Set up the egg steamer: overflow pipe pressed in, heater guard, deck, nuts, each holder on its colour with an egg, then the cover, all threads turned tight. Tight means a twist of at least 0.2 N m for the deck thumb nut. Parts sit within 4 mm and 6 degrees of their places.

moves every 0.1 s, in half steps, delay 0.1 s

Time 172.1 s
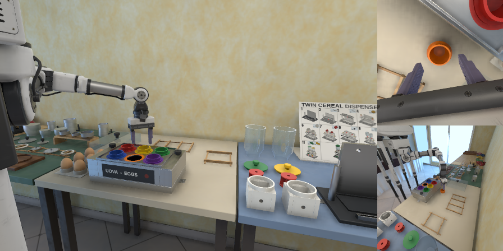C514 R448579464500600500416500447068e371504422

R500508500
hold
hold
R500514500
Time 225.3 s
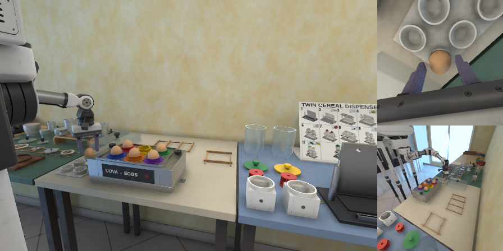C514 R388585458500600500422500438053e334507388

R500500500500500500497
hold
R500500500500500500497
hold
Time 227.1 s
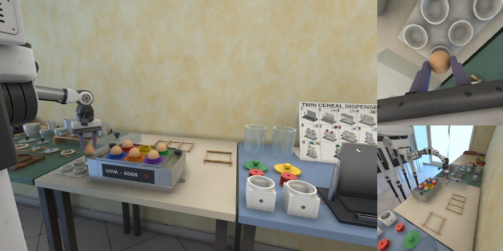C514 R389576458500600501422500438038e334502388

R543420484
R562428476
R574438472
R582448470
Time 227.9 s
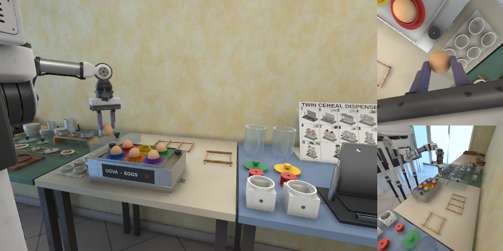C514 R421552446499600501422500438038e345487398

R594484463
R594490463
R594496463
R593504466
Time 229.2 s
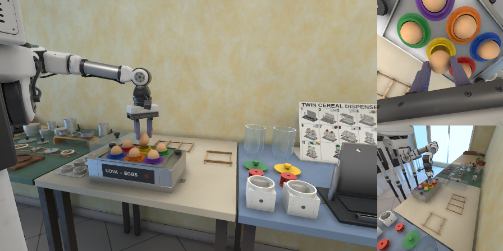C514 R459558431500600500422500438038e371486418

R499518498
R499536498
R500540500
R500536500
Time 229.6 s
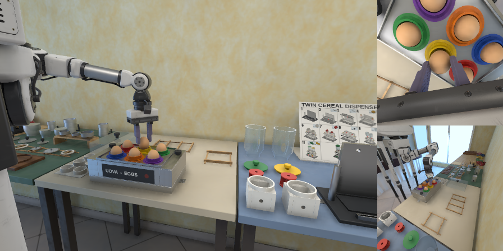C514 R459564431500600500422500438038e371489419

R499522498
R500506500
hold
hold
R500500500500500500519
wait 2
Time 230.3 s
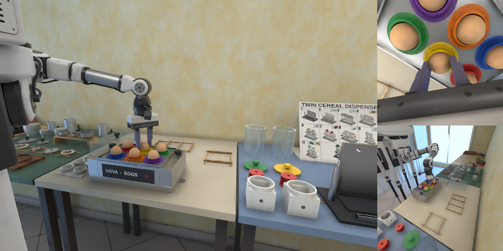C514 R459567431500600500422500438038e371491420

hold
hold
hold
R500496500
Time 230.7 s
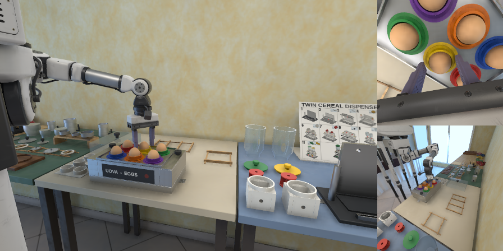C514 R459567431500600500422500438057e371491420

R500478500
R496456502
R489448513
R479450529
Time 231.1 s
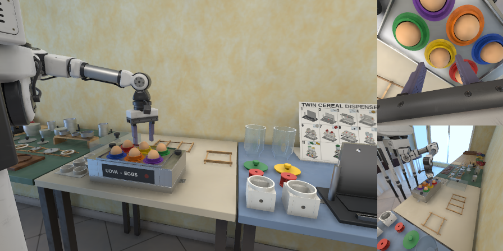C514 R458559432500600501422500438057e370487418

R460464553
R442478574
R434490585
R433496588
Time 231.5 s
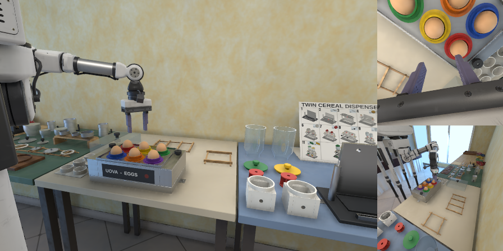C514 R446553447500600500422500438057e363487414

R434502589500500500500
R433506588
R433510588
R433512588
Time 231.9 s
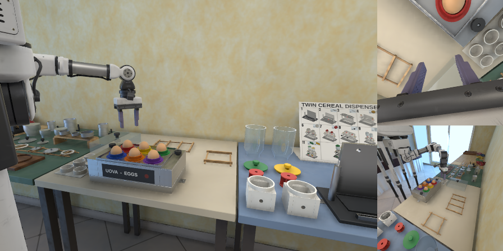C514 R432555466500600500422500438057e360491413

R433516588
R434520585
R434522585
R437526586
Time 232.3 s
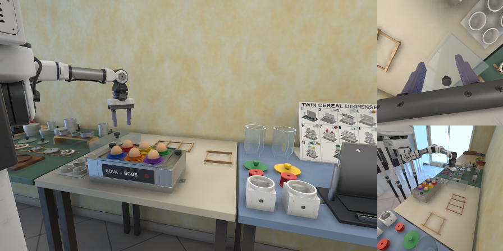C514 R417559485500600499422500438057e361496415

R441532581
R447536574
R460538553
R478534532
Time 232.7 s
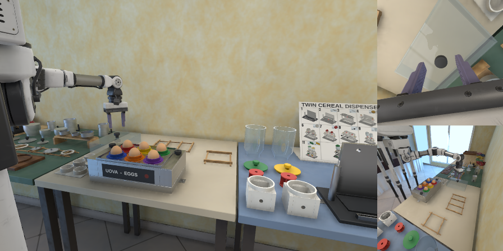C514 R405566500500600499422500438057e366502419

R492520515
hold
hold
hold
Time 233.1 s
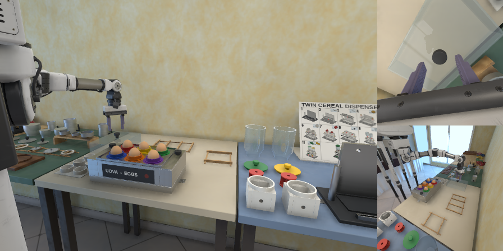C514 R404569502500600500422500438057e368504420

R502518499
R504536498
R504544498
R500536500
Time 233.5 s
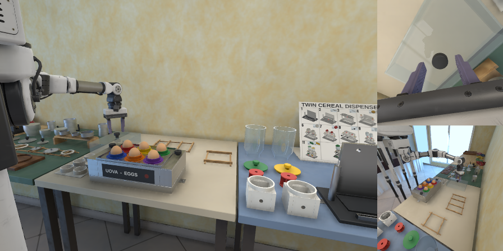C514 R404575502500600500422500438057e368507420

R500522500
hold
hold
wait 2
R500500500500500500460
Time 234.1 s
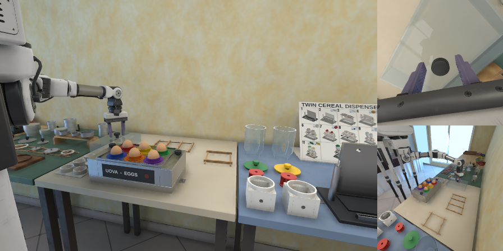C514 R404578502500600500422500438057e368508420

R500500500500500500460
R500500500500500500460
hold
R500500500500500500460
R500500500500500500460
hold
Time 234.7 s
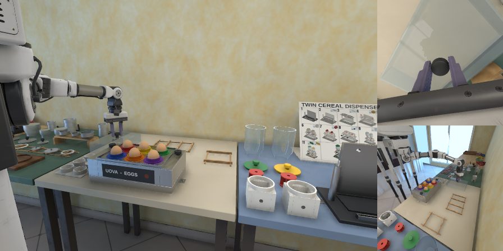C514 R404578502500600500422500438031e368508420

hold
R500496500
R499476498500498500500
R501452497500494500500
R509424486502484499500
R518406474500476500500
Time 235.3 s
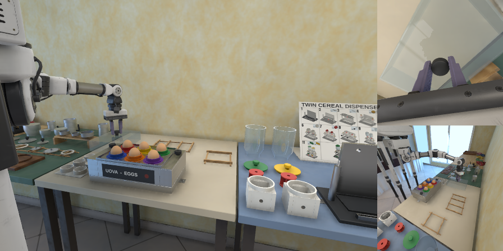C514 R405571501500600500424500435031e366503419

R527406458500470500500
R536414444500466500500
R543426432500464500500
R548436424499462498500
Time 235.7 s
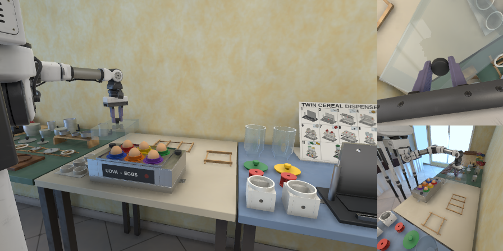C514 R411552491500600501442500418031e362491414

R551448418499460498500
R555456416499458498500
R558464413499458498500
R558472410497460499500e492478486
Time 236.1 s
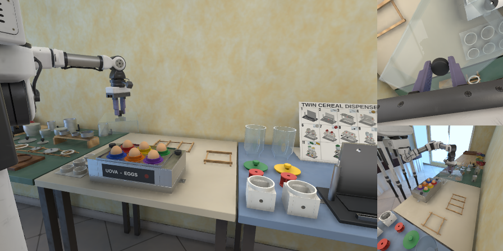C514 R423541474500600501470501405031e359482409

R558478410498460501500e494494492
R560482409500458500500e497492495
R562486408499456498500e501502502
R561490406499456498500e507500505
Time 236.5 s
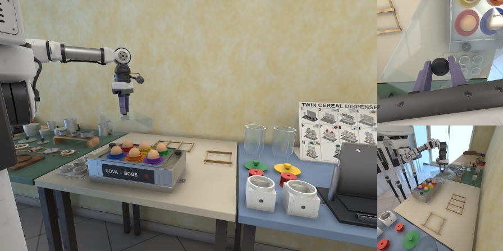C514 R435537454500600501502501400031e358480408

R559500407499456498500e513504511
R560504409499456498500e521506518
R559510412499454498500e526502520
R554516419500454500500e530514527
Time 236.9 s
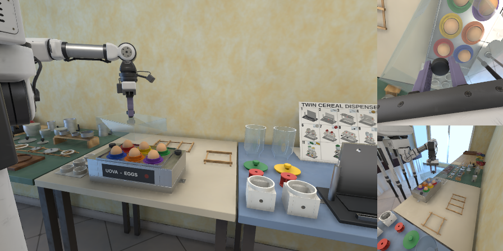C514 R448537434501600501536500407031e362480410

R539522441500460500500e524516524
R524524464497468499500
R511516483497482499500
R503504494499494498500
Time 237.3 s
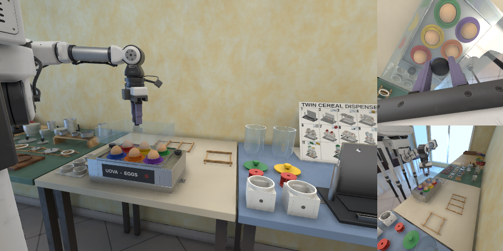C514 R456542423500600500560500420031e366482414

hold
R500498500500500500500
R500500500
R501516502
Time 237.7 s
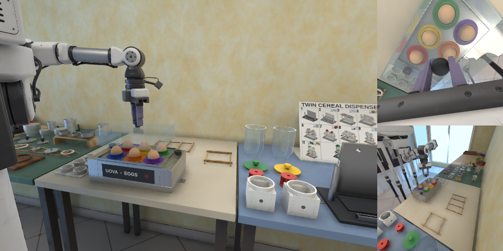C514 R456542422501600500561500421031e366482414

R501532502501500497500
R501540502
R500542500
R499538498
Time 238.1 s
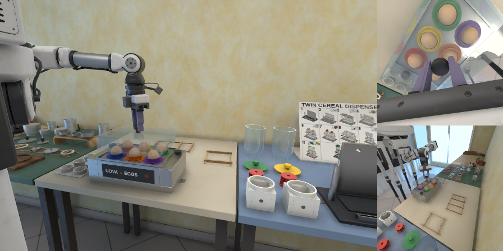C514 R456550423502600500561499421031e366486415

R500532500
R500518500
hold
hold
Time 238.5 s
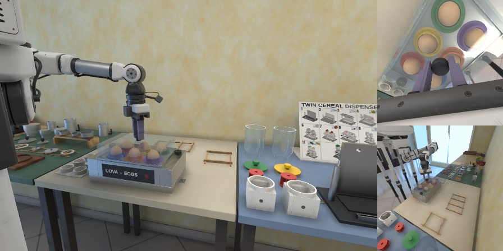C514 R456555422502600501561500421031e366488416

hold
R500500500500500500529
hold
hold
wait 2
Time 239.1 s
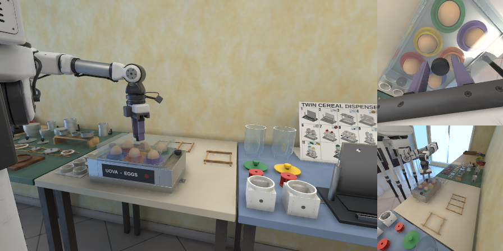C514 R456555422502600501561500421057e366488416

hold
R500490500
R500468500
R498442496
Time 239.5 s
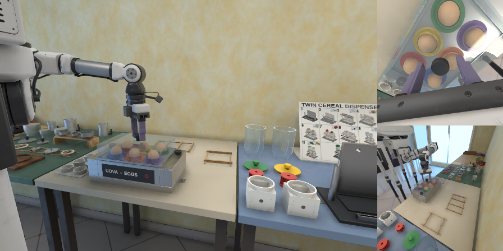C514 R456554422502600501561499421060e366486415

R495418491
R490406481
R480404467498498501500
R475414457
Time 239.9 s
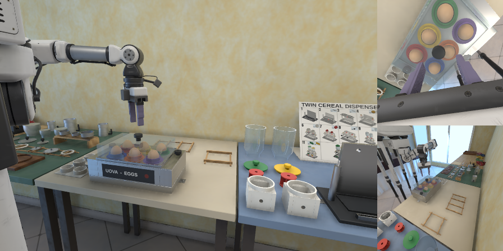C514 R455536419502600501561500421060e363478410

R472426447499500503500
R474450451
R478478464
R486496478
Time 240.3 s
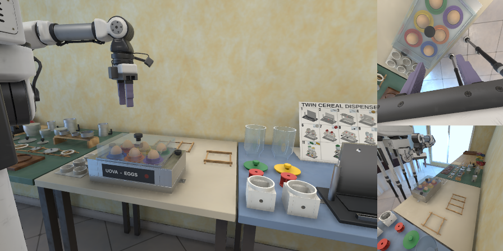C514 R449522409501600501561500421060e359473404

R494502489
hold
hold
hold
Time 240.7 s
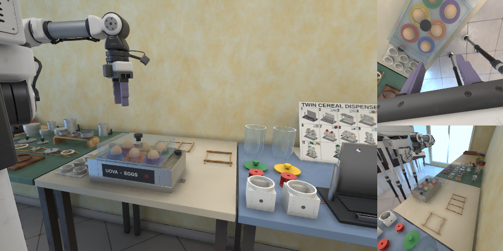C514 R448522407500600500561500421060e358473403

hold
hold
hold
hold
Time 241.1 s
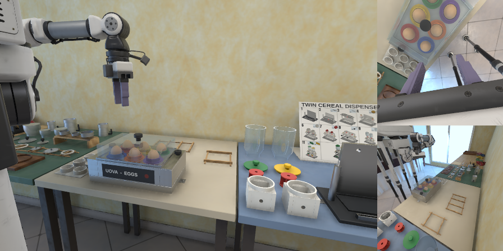C514 R448522407500600500561500421060e358473403

hold
hold
hold
hold
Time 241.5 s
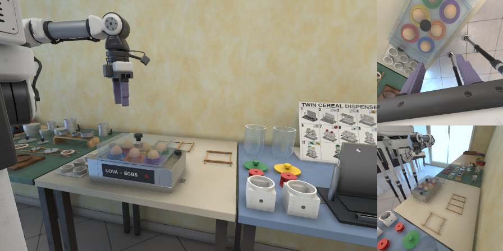C514 R448522407500600500561500421060e358473403

done
